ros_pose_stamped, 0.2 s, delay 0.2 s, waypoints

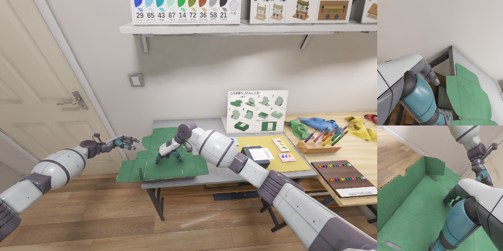R 614 75 817, -3 0 -100, -2 100 0, 87, tips 21 -15 151, 21 130 152, 9 54 93. L 766 307 813, -10 -95 -29, -93 -2 37, 47, tips 22 -12 153, 21 -104 154, 8 -54 93. Base. Camera 148 -6 1523, 74 -6 -67, -8 -100 0
right_pose: {position: {x: 0.6142, y: 0.0746, z: 0.8173}, orientation: {x: 0.008, y: -1.000, z: 0.000, w: 0.017}}
right_gripper: {position: 0.0866}
right_thumb: {thumb_x: 0.0213, thumb_y: -0.0149, thumb_z: 0.1515}
right_index: {index_x: 0.0214, index_y: 0.1300, index_z: 0.1523}
right_middle: {middle_x: 0.0085, middle_y: 0.0542, middle_z: 0.0931}
left_pose: {position: {x: 0.7663, y: 0.3071, z: 0.8130}, orientation: {x: 0.646, y: -0.476, z: 0.303, w: 0.513}}
left_gripper: {position: 0.0467}
left_thumb: {thumb_x: 0.0217, thumb_y: -0.0120, thumb_z: 0.1530}
left_index: {index_x: 0.0212, index_y: -0.1038, index_z: 0.1539}
left_middle: {middle_x: 0.0085, middle_y: -0.0544, middle_z: 0.0931}
base: {forward: 0.0000, left: 0.0000, turn_left: 0.000}

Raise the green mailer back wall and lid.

right_pose: {position: {x: 0.6143, y: 0.0736, z: 0.8118}, orientation: {x: 0.009, y: -1.000, z: -0.003, w: 0.019}}
right_gripper: {position: 0.0719}
right_thumb: {thumb_x: 0.0213, thumb_y: -0.0110, thumb_z: 0.1525}
right_index: {index_x: 0.0226, index_y: 0.1234, index_z: 0.1549}
right_middle: {middle_x: 0.0086, middle_y: 0.0541, middle_z: 0.0935}
left_pose: {position: {x: 0.7672, y: 0.3070, z: 0.8130}, orientation: {x: 0.645, y: -0.478, z: 0.302, w: 0.515}}
left_gripper: {position: 0.0469}
left_thumb: {thumb_x: 0.0215, thumb_y: -0.0115, thumb_z: 0.1530}
left_index: {index_x: 0.0213, index_y: -0.1040, index_z: 0.1537}
left_middle: {middle_x: 0.0084, middle_y: -0.0551, middle_z: 0.0932}
base: {forward: 0.0001, left: 0.0001, turn_left: 0.000}
